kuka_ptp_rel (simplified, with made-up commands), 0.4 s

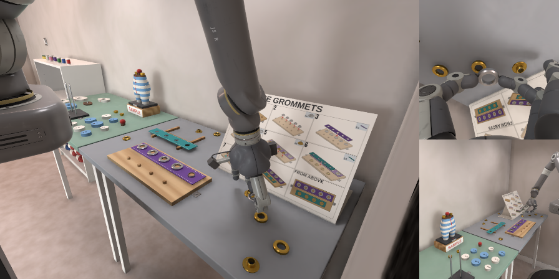R joints 51 47 23 117 -70 18 -34, 511 -269 53, 19 -9 -98, 55 84 3, 34, tips 0 -31 158, 30 106 171, 0 26 160, -30 106 170. Torso joints 864. Camera 108 -553 435, 59 70 -41, 77 -64 1

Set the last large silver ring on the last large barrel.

PTP_REL {A1 -17.92, A2 -4.93, A3 -11.62, A4 7.96, A5 -9.76, A6 -7.92, A7 30.63}
GRIP(19.0)
